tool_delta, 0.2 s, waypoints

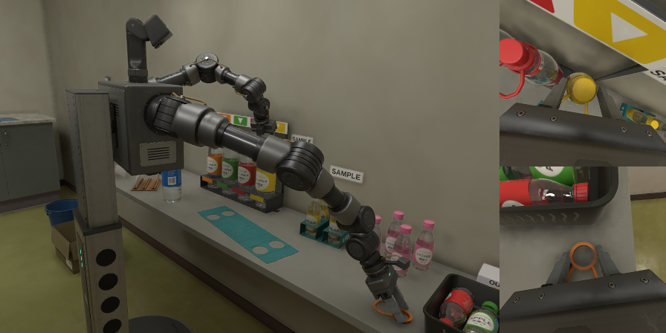R 440 610 767, 51 79 -32, -53 0 -85, 49. L 94 301 1532, 24 87 44, 88 0 -48, 57. Base. Camera 629, 1 27 96, 100 -4 0

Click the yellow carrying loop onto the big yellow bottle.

R500500500500500500490 L507500492501501501500 B500500500
